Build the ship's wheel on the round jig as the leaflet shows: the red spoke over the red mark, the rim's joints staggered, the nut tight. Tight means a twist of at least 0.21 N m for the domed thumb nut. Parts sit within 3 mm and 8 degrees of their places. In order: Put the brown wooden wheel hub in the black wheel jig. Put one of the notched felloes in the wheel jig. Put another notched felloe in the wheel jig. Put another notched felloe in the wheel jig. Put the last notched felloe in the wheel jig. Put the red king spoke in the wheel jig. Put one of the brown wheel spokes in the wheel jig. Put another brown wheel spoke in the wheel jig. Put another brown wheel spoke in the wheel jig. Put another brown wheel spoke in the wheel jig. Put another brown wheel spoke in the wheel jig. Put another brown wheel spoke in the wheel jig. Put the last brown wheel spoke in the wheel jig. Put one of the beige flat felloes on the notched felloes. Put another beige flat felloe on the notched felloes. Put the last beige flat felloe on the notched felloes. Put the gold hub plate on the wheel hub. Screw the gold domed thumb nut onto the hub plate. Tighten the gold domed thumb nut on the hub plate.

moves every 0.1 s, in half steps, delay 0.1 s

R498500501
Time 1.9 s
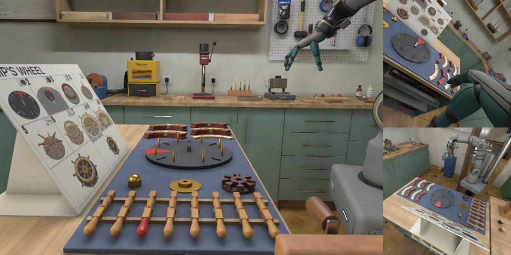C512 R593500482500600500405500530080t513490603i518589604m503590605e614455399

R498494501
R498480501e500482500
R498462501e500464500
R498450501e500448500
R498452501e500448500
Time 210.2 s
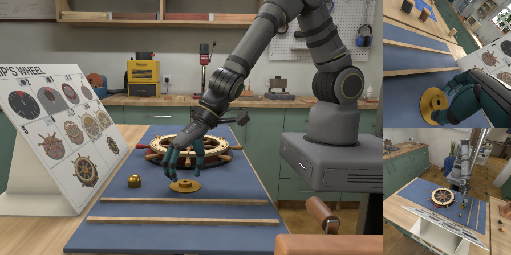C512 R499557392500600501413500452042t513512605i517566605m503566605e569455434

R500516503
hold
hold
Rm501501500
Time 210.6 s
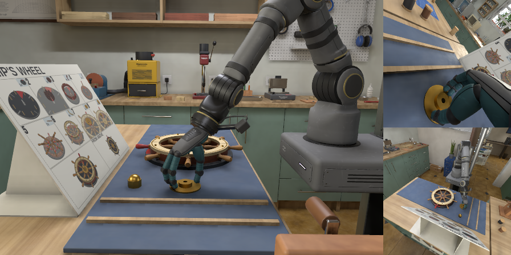C512 R499560392500600501413500451042t513512605i517566605m504567605e568456433

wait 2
Rt500505500i500495500m500495500
hold
Rm500495500
Rt500505500i500495500m500495500
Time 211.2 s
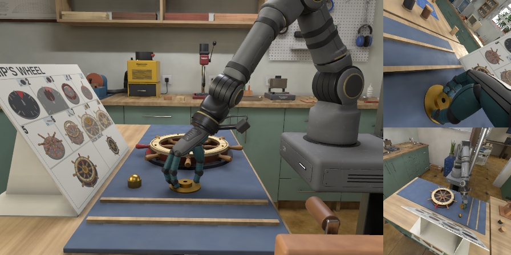C512 R499560392500600501413500451036t513514605i517562605m504563605e568456433

Rt500505500m500495500
Ri500495500m500495500
Rt500506500i501500500m500495500
Rt500506500m500501500
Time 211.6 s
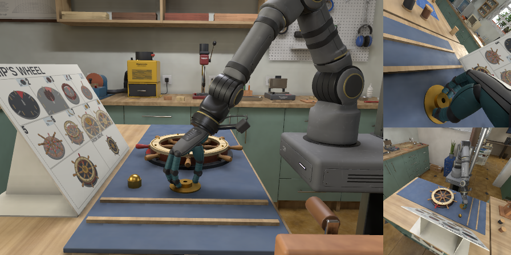C512 R499560392500600501413500451029t513517605i518559605m504557606e568456433

Rt500506500i500501500m500501500
Rt500507500
Rt500507500
Rt500507500
Rt500504499i500499500m500499500
Rt500508498i500496499m500497499
Rt501512496i500493498m500495498
Rt501515496i500492498m500494498
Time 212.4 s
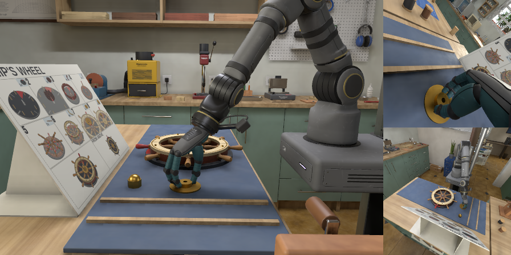C512 R499560392500600501413500451023t513522605i518558605m504558605e568456433

hold
hold
R498484501
R498464504
R499436516t501512497i499495499m500496499
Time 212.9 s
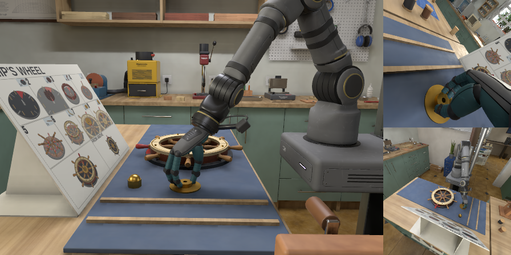C512 R499559392500600501413500451022t513523605i518558605m503558605e568456433

R501420539t501510498
R502422580t501510497
R505440618499500498500t500511497i500494499m500495498
R505464645t500513496i500493498
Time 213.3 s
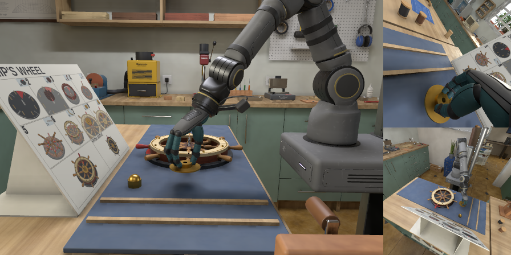C512 R499548397499600501412500452022t513523605i518558605m503558606e573452445

R506482657
R507492661500500500500
R507496658m501494498
R507498644
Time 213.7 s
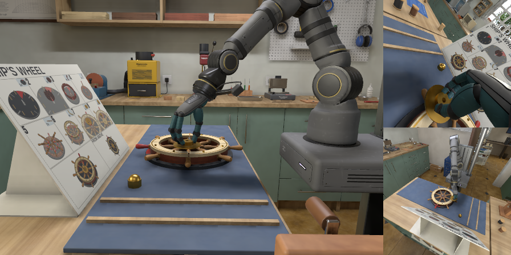C512 R500544426500600500412500452022t513524605i518558605m503558605e582452468

R505500621
R504504589
R503508558
R500508530
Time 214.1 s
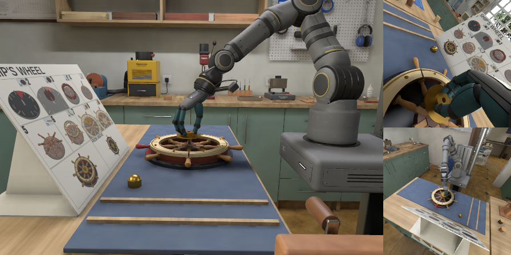C512 R501544445500600500412500452022t513524605i518558605m503558605e587457480

R499506513
hold
hold
hold
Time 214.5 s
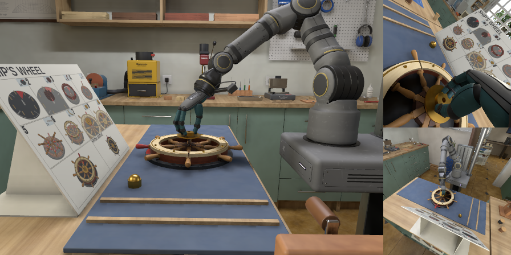C512 R501545448500600500412500452022t513524605i518558605m503558605e587457481

hold
R500500500
R502504499
R502508499
R500510500
R498510501
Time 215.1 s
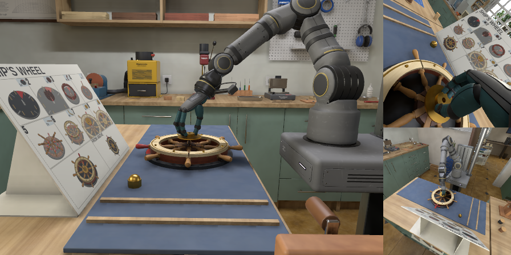C512 R502546447500600500412500452022t513524605i518558605m503558605e587457481

R498510501
R500512500
R500512500
R500512500
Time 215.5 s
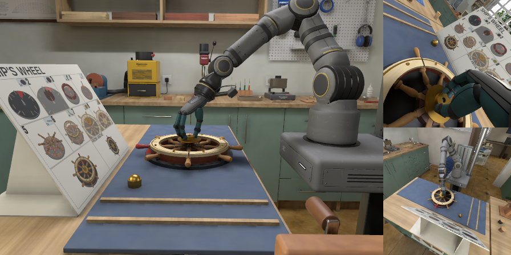C512 R502548447500600500412500452022t513524605i518558605m503558605e586458481

R498510501
R498510501
R500510500
R500512500
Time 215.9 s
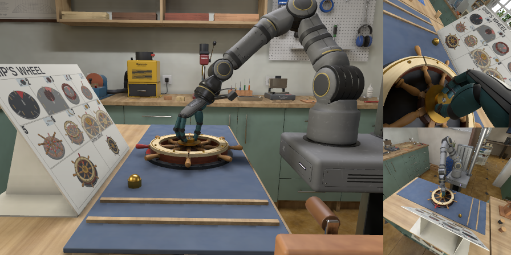C512 R502550447500600500412500452022t513524605i518558605m503558605e584458481

R500512500
hold
hold
hold
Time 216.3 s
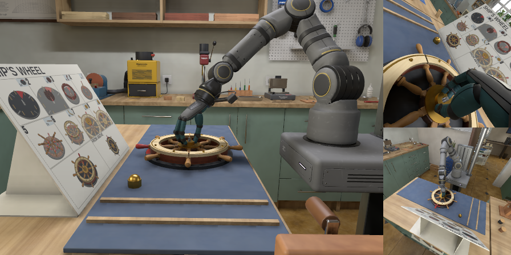C512 R502552447500600500412500452022t513523605i518558605m503558605e584459481

R498502501t500510497i499495499m500496498
Rt500503500i500498500m500498500
Rt500499500i500501500m500501500
Rt500499500i500501500m500501500
Rt500498500i500502500m500502500
Rt500497500i500502500m500503500
Rt500492500i500506500m500506500
Rt500489500i500507500
Rt500488500i500504500
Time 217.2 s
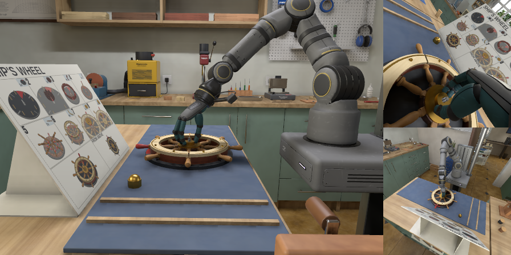C512 R502552447500600500412500452029t513520605i518562605m503562605e583459481

Ri500501500
R501498502t499494499m500501500
R500484500t500501500
R498468497t500503500m500501500
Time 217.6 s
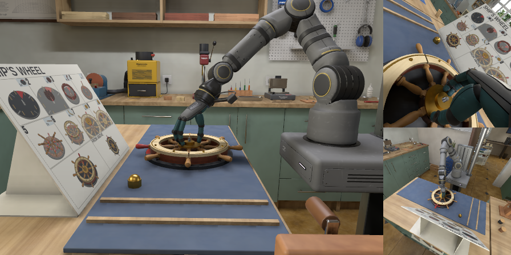C512 R502552447500600500412500452044t513509604i518566605m503565605e583459481

R486456478502494499500t500504500
R474456455502488499500
R455466419502478496500
R440480395504468495500
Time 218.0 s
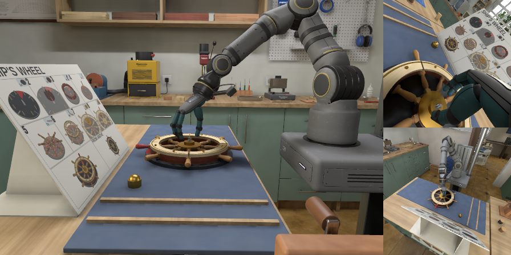C512 R500546444500600501414501449041t513512604i518566605m503566605e584458480

R433490378504460492500m500499500
R429496373507454492500
R429498373507452492500
R429500373508452494500
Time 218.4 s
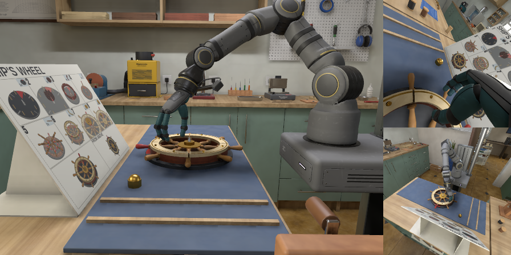C512 R490543426504600504426505432040t513513604i518566605m503566605e569463476

R431506372506454495500
R433512375506456495500
R442524391506464498500
R454534414504472499500
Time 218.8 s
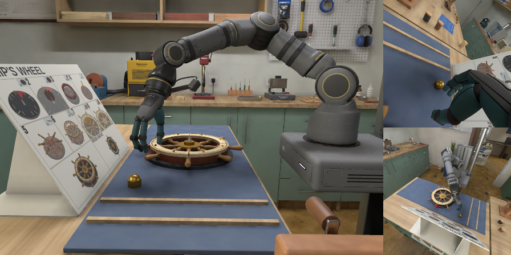C512 R476544402507599510451512414040t513513604i518566605m503565605e546479460

R472540446503484500500
R485540473501490502500
R496528491
R499514498
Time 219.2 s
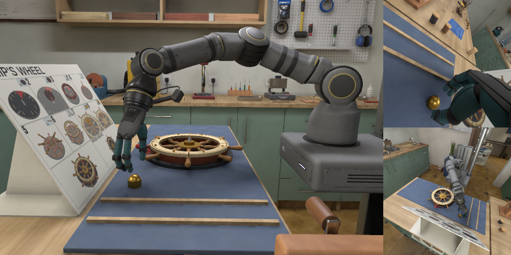C512 R472550393506599513460514410040t513513604i518566605m503565605e542486453

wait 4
R500498503
hold
hold
R501508502t500502500i500499500m500499500
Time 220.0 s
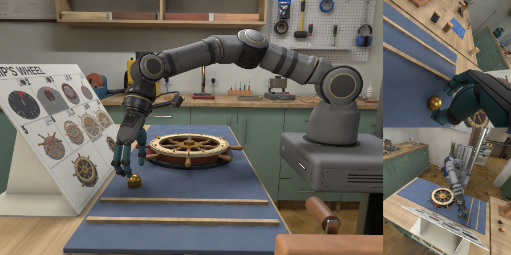C512 R471552392505599513460514409040t513513604i518566605m503565605e541487453

R501516502t500507500i500496500m500498500
R501526502t500502500i500499500m500499500
R501528502t500499500
R501528502m500501500
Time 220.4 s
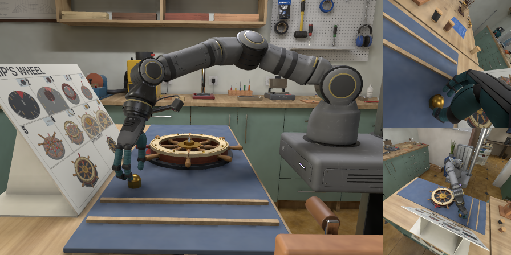C512 R472556392505599513460514409036t513516604i518564605m503564605e541489453

R501526502
R501518502
hold
hold
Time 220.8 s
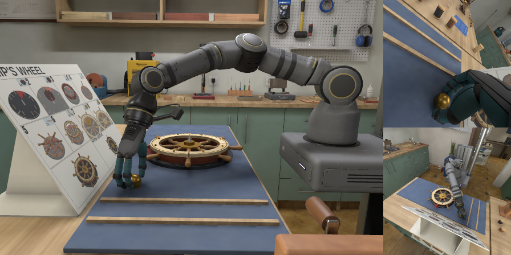C512 R472559392505599513460514409038t513514604i518564605m503565605e541490453

hold
Rt500503500i500498500m500497500
Rt500505500i500496500m500495500
Ri500496500
Rt500504500i500496500m500495500
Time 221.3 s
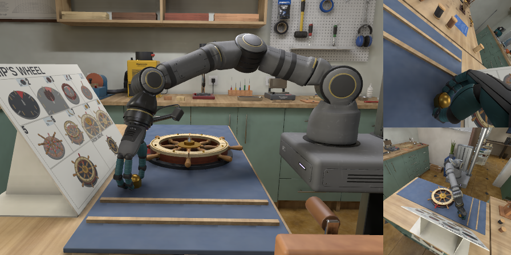C512 R472559392505599513460514409032t513517604i518562605m503561605e541490453

Rt500504500i500496500m500495500
Ri500496500m500495500
Rt500503500i500496500m500501500
Rt500501500i499500500m500499500
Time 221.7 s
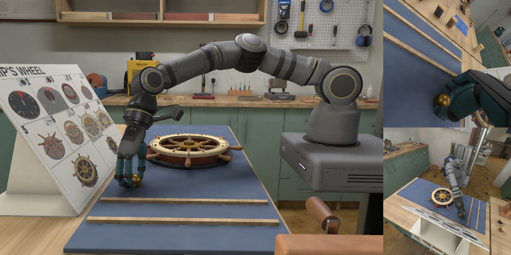C512 R472559392505599513460514409026t513520605i518558605m503558606e541490453

Rt500505499i499498499m500497499
Rt501510498i500495499m500496499
Rt500508498i500495499
Rt500508498i500495499m500496499
hold
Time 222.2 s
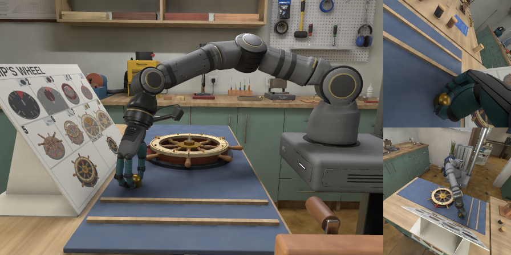C512 R472559392505599513460514409024t513521604i518557605m503557605e541490453

hold
R500480503
R501460504500498500500
R506436515500486500500
R516422528500472500500
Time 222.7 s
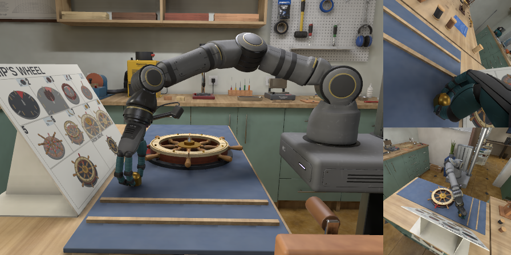C512 R472557393505599513461514409024t513521604i518557605m503557606e541489453

R529428553499452498500t500509498i500494499
R542444574500438500500t500510498m501495499
R547466584499430498500t500512497i499493498m501495498
R548480586500428500500i499493498e512510556
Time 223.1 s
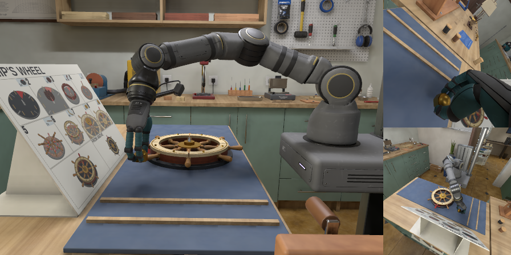C512 R475546400502599514482514403023t513521604i518557605m503557606e543485459

R546490583499426498500
R546496583499426498500
R545500581500426497500
R545500581502426499500
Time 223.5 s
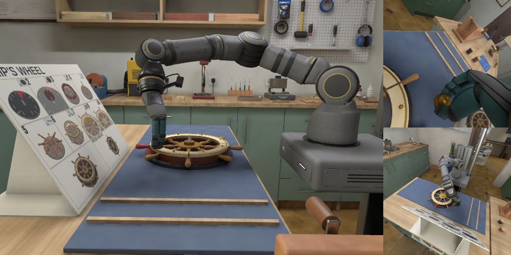C512 R484543416495599512529513405023t513521604i518557605m503557605e546488469

R544500580502426499500
R546500583499426498500
R548500586500426497500
R550500592500428497500
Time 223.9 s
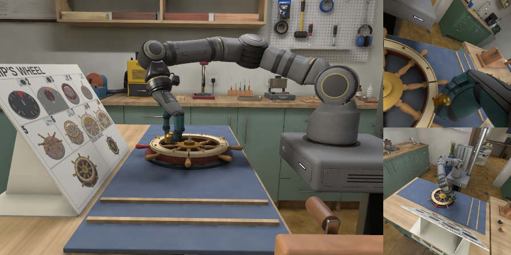C512 R490543427491599510562513422023t513521604i518557605m503557605e547488473

R549498590500436497500e525498541
R546500586500446497500
R537504567500460500500
R526508545500474500500
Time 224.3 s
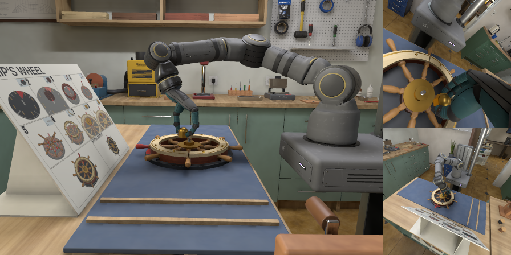C512 R499543444489599505588513454023t513521604i518557605m503557605e552487481

R513508525
R506504511
R502500503502498499500
hold
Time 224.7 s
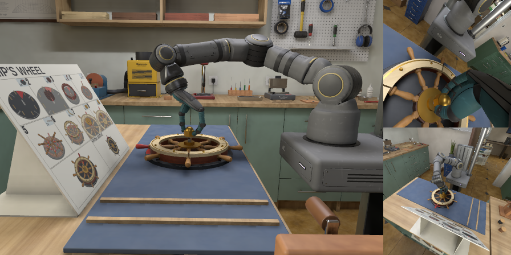C512 R501544448488599504591513461023t513521604i518557605m503557605e554487483

hold
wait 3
R500500500
Rt502511497
hold
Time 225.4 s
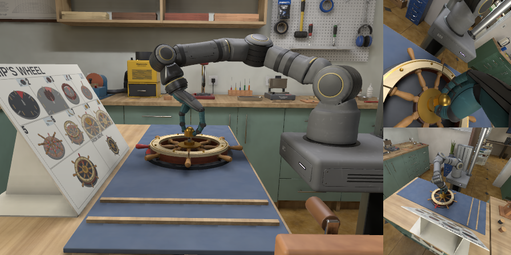C512 R502545448488599505591513462023t513521604i518557605m503557605e554487483

hold
R500500500
R498502501498498497500
R498504501496496495500
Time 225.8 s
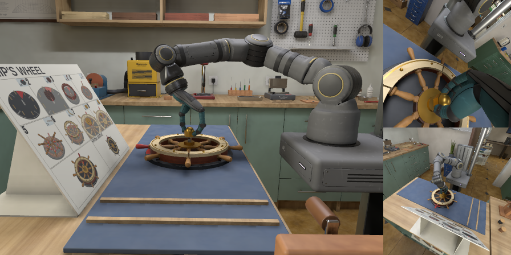C512 R502545448489599504592512462023t514521604i518557605m503557605e553487482

R498506501496496495500t499511497
R498508501
R500508503
R501508502
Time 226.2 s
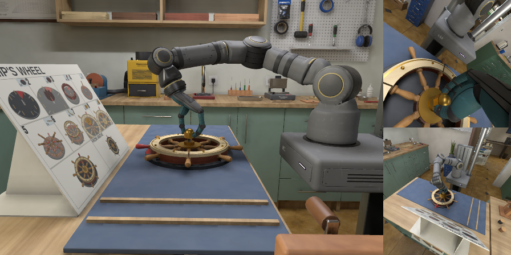C512 R501546448491600503592510463023t513521604i518557605m503557605e552488482

R500506500
R500506500
R500504500
hold
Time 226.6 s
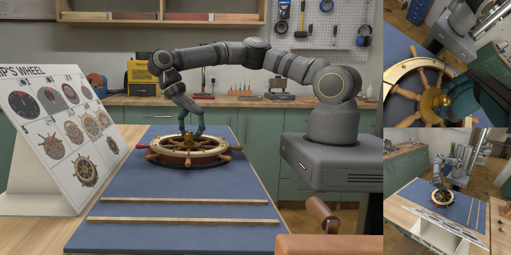C512 R501547448491600503592510463023t513521604i518557605m503557605e552489482

hold
R500500500500546500500t500513497i500492498
R500500497500594500500m500494498
R500500497500632500500t500514497
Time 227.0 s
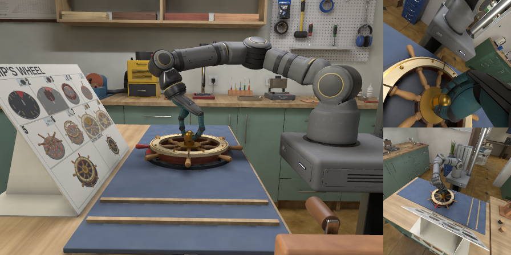C512 R501548448491599504587510452023t513521604i518557605m504557605e553489483

R500500497498642501500t501514497e576464556
R498500497498646501500
R498500497497646500500
R496500498497646500500
